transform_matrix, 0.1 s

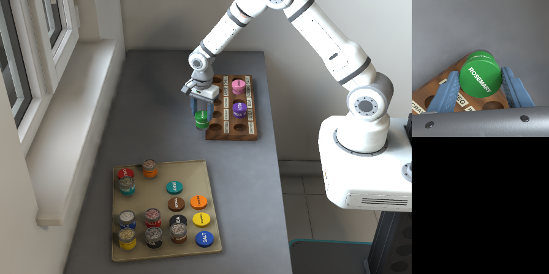R 560 -201 107, 0 0 -100, 89 -46 0, 52. Base. Camera 449 1318 1196, 5 -79 -62, -100 -7 0
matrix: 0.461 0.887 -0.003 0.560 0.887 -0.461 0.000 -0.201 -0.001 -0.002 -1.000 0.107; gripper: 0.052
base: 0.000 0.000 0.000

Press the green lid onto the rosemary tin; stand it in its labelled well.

matrix: 0.476 0.879 -0.003 0.541 0.879 -0.476 0.000 -0.255 -0.001 -0.002 -1.000 0.106; gripper: 0.042
